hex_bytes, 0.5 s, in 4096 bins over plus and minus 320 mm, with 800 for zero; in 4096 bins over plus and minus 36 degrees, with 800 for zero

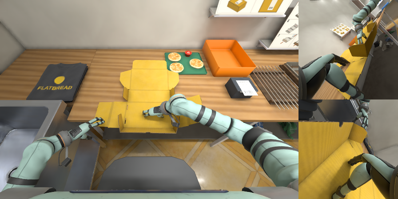R 24 595 299, -2 98 21, -100 -4 7, 81, tips 12 -12 103, 17 85 105, 4 90 105. L -255 554 207, 31 89 35, -59 46 -66, 81, tips 13 10 103, 18 -89 104, 4 -90 105. Base. Head 0 52. Camera 1427, 0 82 57, 100 0 0

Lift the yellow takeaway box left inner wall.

8047FD7FD8008008001A18008008008008008008008008008499CA9A59D27236A8000800800800800800800800800800800800800800800
